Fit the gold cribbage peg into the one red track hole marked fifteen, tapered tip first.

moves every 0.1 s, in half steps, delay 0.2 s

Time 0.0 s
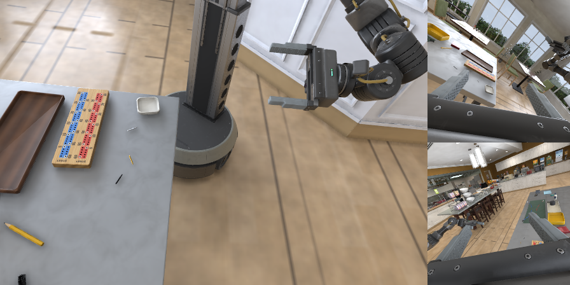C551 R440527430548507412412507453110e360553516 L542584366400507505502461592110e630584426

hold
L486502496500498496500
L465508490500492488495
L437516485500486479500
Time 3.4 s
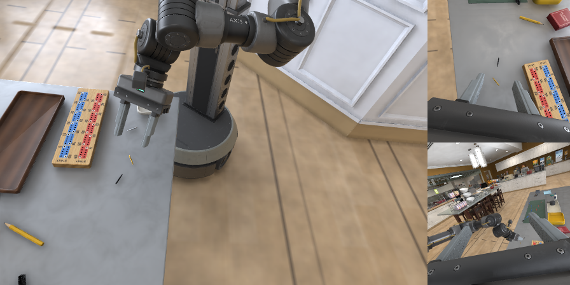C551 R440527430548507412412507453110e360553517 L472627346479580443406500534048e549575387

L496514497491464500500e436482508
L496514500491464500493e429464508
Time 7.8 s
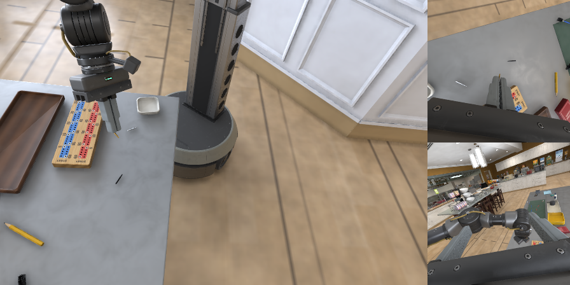C551 R440527430548507412412507453110e360553517 L462625352519589459446475420002e502543400

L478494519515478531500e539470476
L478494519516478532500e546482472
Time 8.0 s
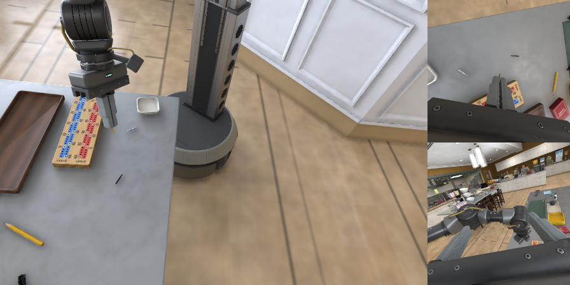C551 R440527430548507412412507453110e360553517 L460624354512593465455473415002e505540398

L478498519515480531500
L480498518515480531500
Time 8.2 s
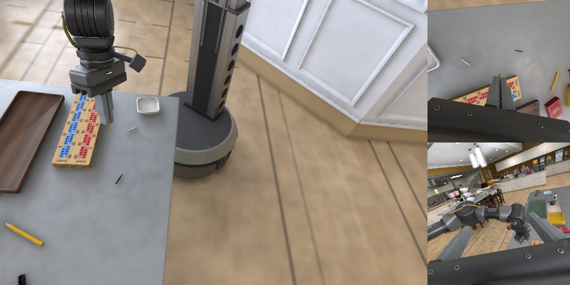C551 R440527430548507413412507453110e360553517 L458623355506595469462473411002e507538397

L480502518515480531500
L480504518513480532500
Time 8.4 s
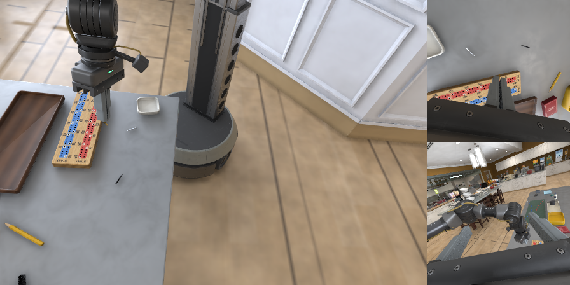C551 R440527430548507413412507453110e360553516 L455623358495597475474475407002e514538392

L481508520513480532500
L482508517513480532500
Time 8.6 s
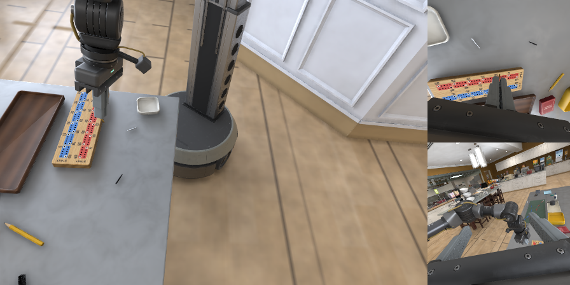C551 R440527430548507413412507453110e360553516 L453623359489597479482477404002e517539391

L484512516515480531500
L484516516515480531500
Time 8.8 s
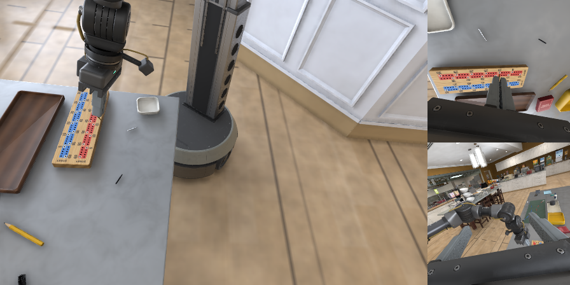C551 R440527430548507413412507453110e360553516 L451624361479596482492480402002e523541388

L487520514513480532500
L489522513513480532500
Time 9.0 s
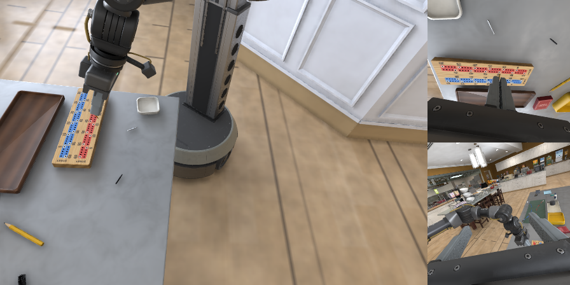C551 R440527430548507413412507453110e360553516 L449625363470594485501484401002e528545386

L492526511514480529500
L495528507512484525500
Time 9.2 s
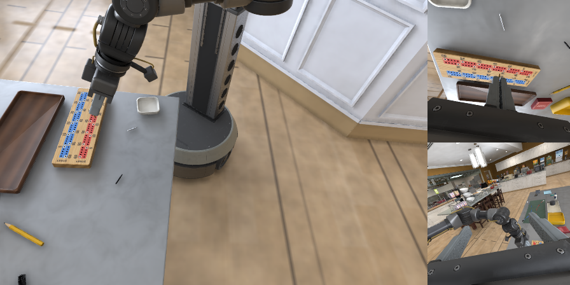C551 R440527430548507413412507453110e360553516 L448627364461591486510489401002e534549384

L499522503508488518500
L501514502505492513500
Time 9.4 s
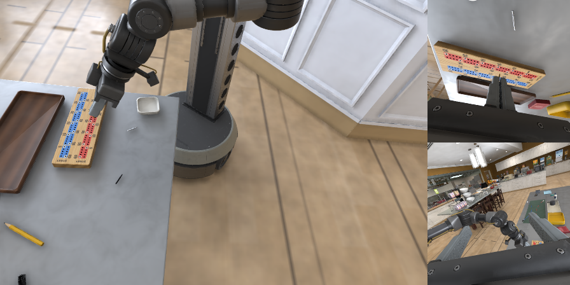C551 R440527430548507413412507453110e360553516 L447630366450586488520497402002e542557383

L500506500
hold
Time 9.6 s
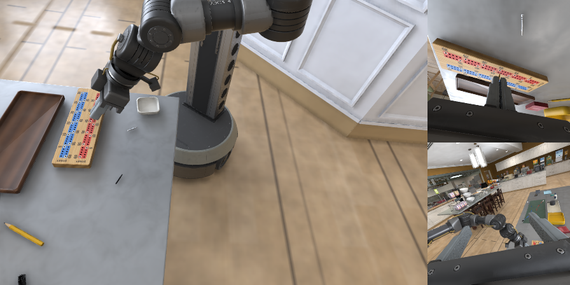C551 R440527430548507413412507453110e360553516 L447632366447584488523501403002e543559383

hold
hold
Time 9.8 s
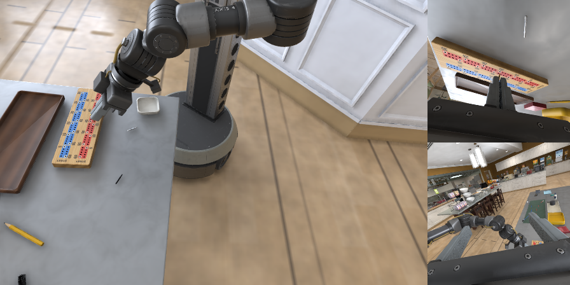C551 R440527430548507413412507453110e360553516 L447633366444582488524502403002e545561383

L500502500497500506500
L500502500494500515500
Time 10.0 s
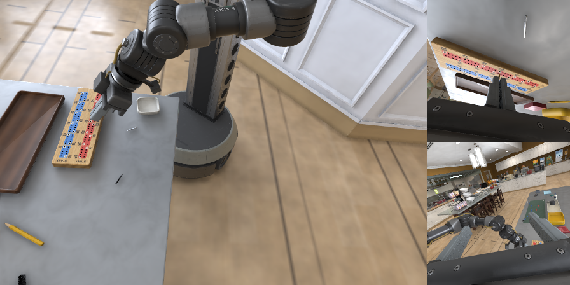C551 R440527430548507412412507453110e360553516 L447633366444582488524502403002e545561383

L500504500492500523500
L498504501491500528500
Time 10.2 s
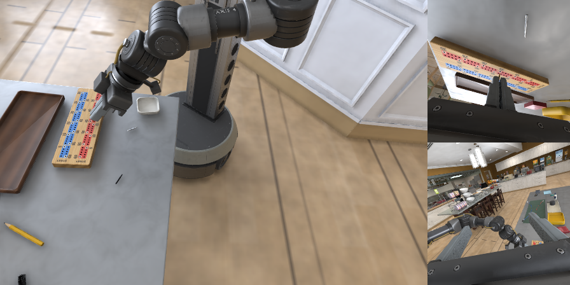C551 R440527430548507413412507453110e360553516 L447633366441579486524501403002e548563383

L498504501491500525500
L500502500495500519500
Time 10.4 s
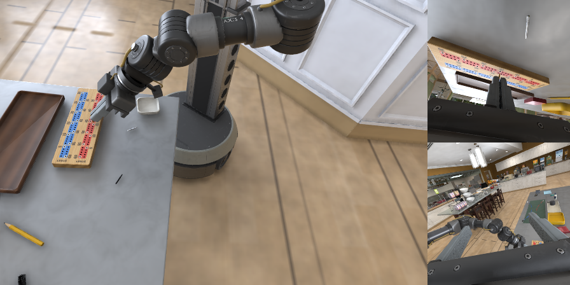C551 R440527430548507413412507453110e360553516 L446634366433573484524500403002e553567384

L500500500497500511500
hold
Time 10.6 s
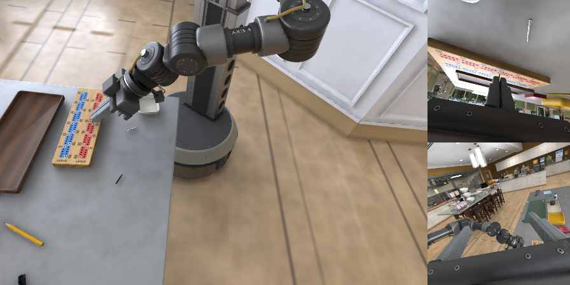C551 R441527430548507413412507453110e360553516 L446634366428568482524500403002e556570384

hold
hold
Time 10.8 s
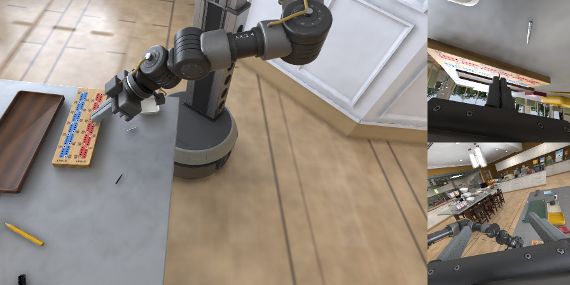C551 R440527430548507413412507453110e360553516 L446634366427566482524500403002e557571384

L500502500
L500504500
L501506502
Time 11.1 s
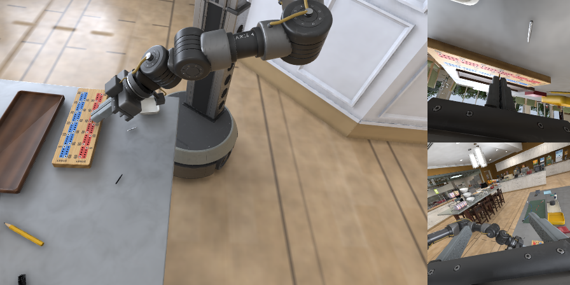C551 R440527430548507412412507453110e360553516 L446634366427566482524500403002e557571384

L501506502
L500508500
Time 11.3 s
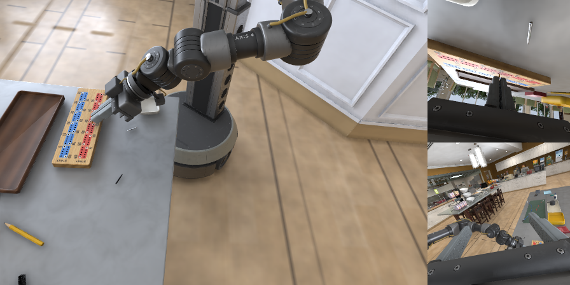C551 R440527430548507412412507453110e360553516 L446635366427566482524500403002e557571385

L500508500
L500506500
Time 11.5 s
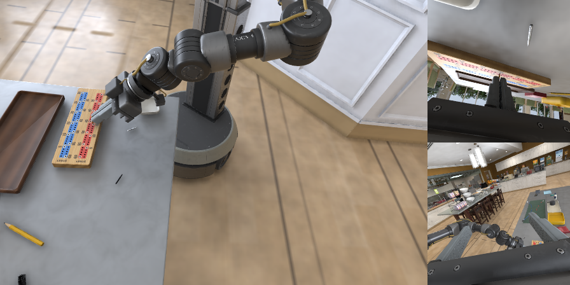C551 R440527430548507412412507453110e360553516 L446635366427566482524500403002e557572385

L500506500
L500506500
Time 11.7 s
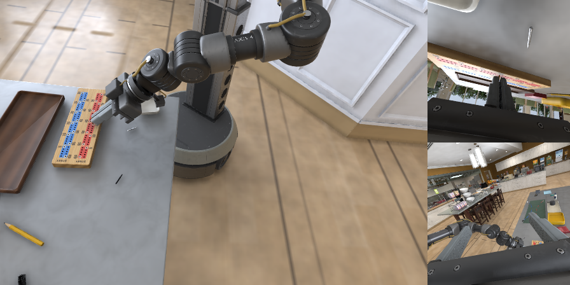C551 R440527430548507412412507453110e360553516 L446636366427566482524500403002e557572385

L501506502
L500506500
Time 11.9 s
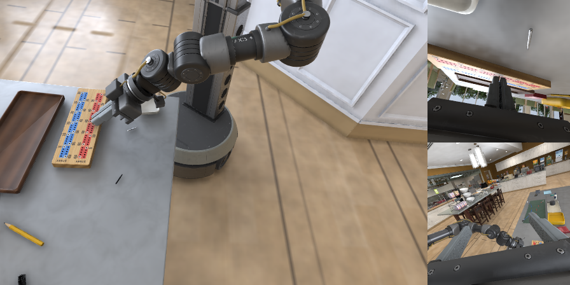C551 R440527430548507412412507453110e360553516 L446637366427566482524500403002e557573385

L500506500
hold
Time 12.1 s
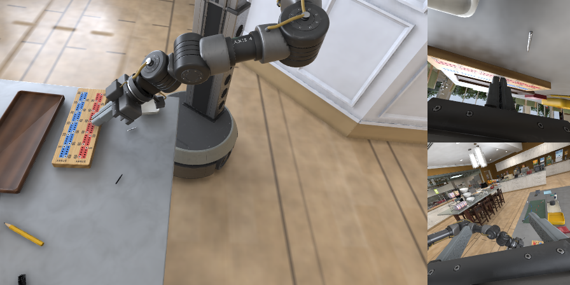C551 R440527430548507412412507453110e360553516 L446637366427566482524500403002e557573385

hold
hold
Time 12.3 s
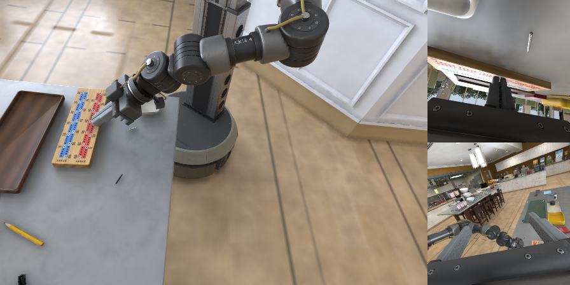C551 R440527430548507412412507453110e360553516 L446637366427566482524500403002e557573385

hold
L500504500501500497520
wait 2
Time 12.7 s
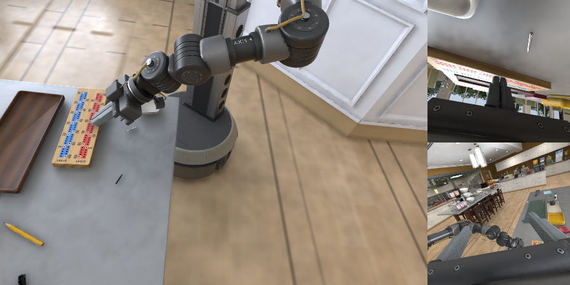C551 R440527430548507412412507453110e360553516 L446637366427566482524500403002e557573385

L500502500500500500500
hold
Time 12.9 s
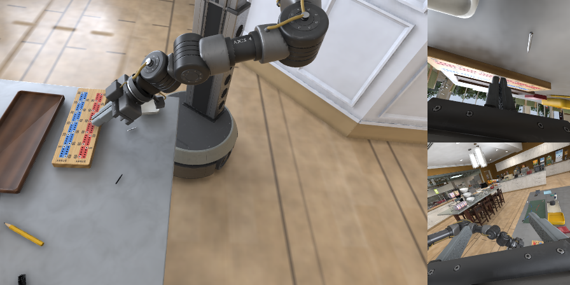C551 R440527430548507412412507453110e360553516 L446638366427566482524500403017e557573385

L502502499
L503498501500500500504
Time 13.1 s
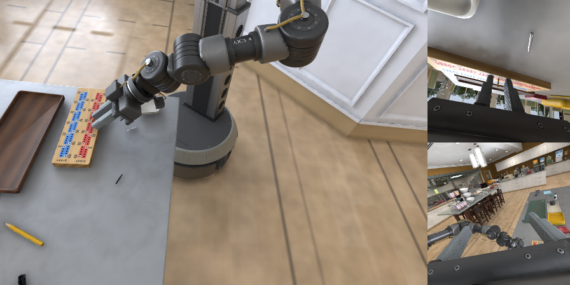C551 R440527430548507412412507453110e360553516 L446638366427566482524500403022e557573385

L508484502
L514464504500500500514
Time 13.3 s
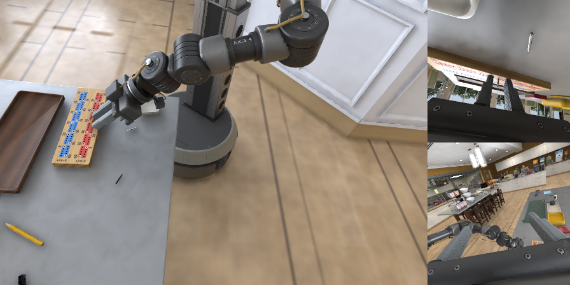C551 R440527430548507412412507453110e360553516 L446638366427566482524500403026e557573385

L526438506
L540422510500502500506
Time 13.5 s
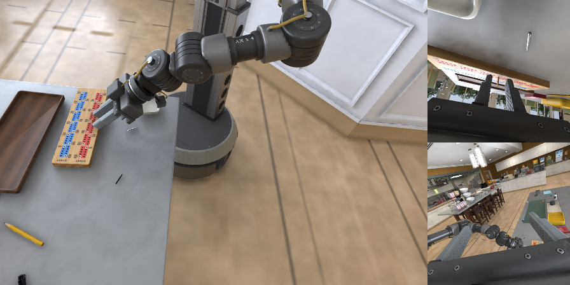C551 R440527430548507412412507453110e360553516 L447635366427566482524500403033e558573385

L544420510e548448492
L543430511e544448493
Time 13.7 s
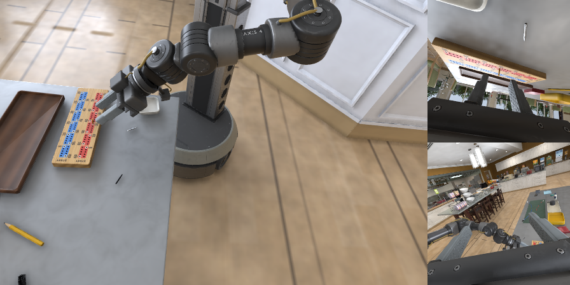C551 R440527430548507413412507453110e360553516 L450629367427566482524500403045e561570384

L534448508e535462497
L524466507e527478499
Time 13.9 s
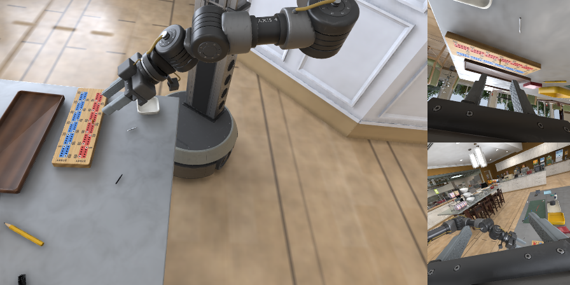C551 R441527430548507413412507453110e360553517 L456619368427566482524500403045e569562383

L514480504e512490500
hold
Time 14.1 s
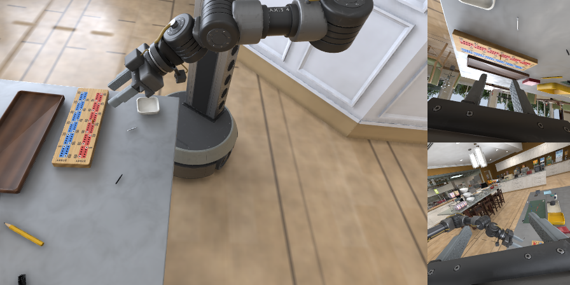C551 R440527430548507413412507453110e360553517 L459616369427566482524500403045e571560383

L500500500
hold
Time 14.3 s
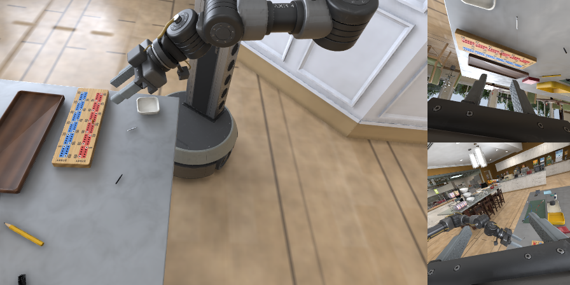C551 R440527430548507412412507453110e360553517 L460614369427566482524500403045e572559383

hold
hold
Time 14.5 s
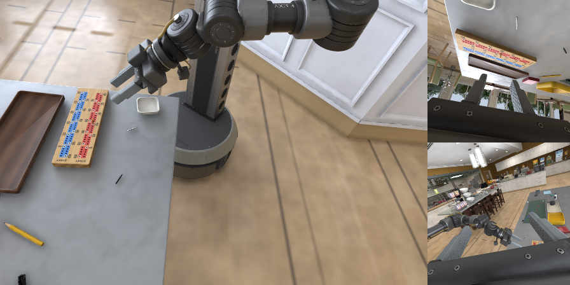C551 R440527430548507412412507453110e360553517 L460614369427566482523500403045e572559383

hold
hold
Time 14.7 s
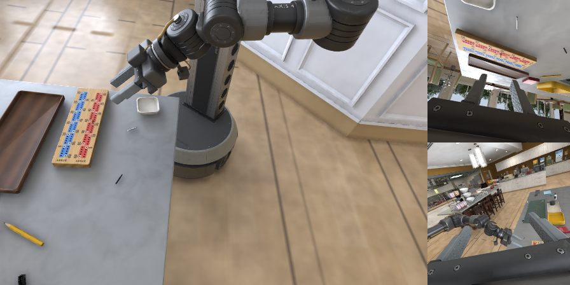C551 R440527430548507412412507453110e360553517 L460614369427566482523500403045e572559383

hold
hold
